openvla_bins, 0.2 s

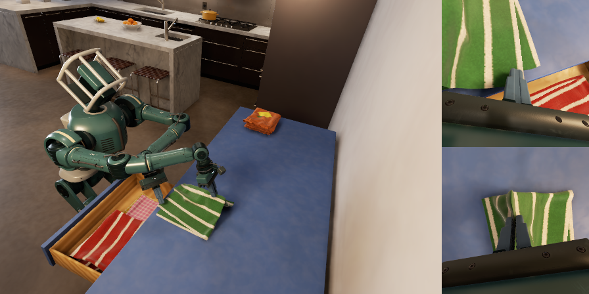R -29 197 1117, 25 86 44, -37 51 -78, 5. L -267 243 1177, 37 93 -2, -78 30 -55, 0. Base. Camera 1761, 10 -81 -57

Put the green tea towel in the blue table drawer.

128 128 128 128 128 128 16 128 132 130 128 128 128 0 128 128 128
